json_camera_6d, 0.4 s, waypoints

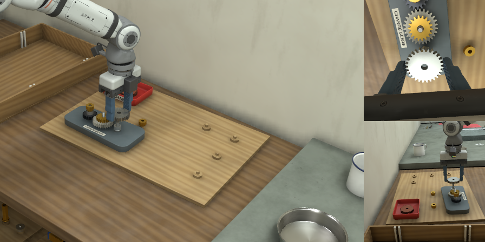R -164 -26 1582, -9 84 54, 58 -40 71, 57. Base. Camera 948, 9 -84 -54
{"arm": {"position": [-0.164, -0.026, 1.582], "rotation": [-0.810, -0.378, 0.449, 0.580, -0.397, 0.711], "gripper": 0.057}, "base": [0.000, 0.000, 0.000]}

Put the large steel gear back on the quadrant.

{"arm": {"position": [-0.167, -0.027, 1.585], "rotation": [-0.809, -0.381, 0.447, 0.580, -0.399, 0.710], "gripper": 0.046}, "base": [0.000, 0.000, 0.000]}
